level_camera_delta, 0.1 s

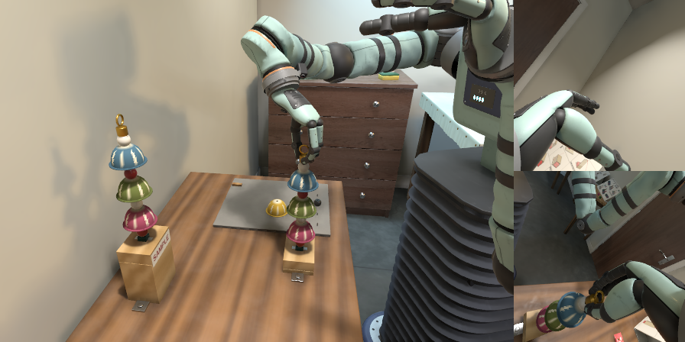R 79 244 546, 1 100 0, 51 -1 -86, 11, tips 13 27 105, 20 50 106, 6 50 105. L 98 8 305, -98 -1 20, 19 34 92, 81, tips 13 10 103, 18 -89 104, 3 -90 105. Base. Camera 483, -1 45 89, 100 1 0

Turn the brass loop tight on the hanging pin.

R500500501501526500489t500499500i500499500m500496500 L500500500500500500500t500500500m500500500 B500500500
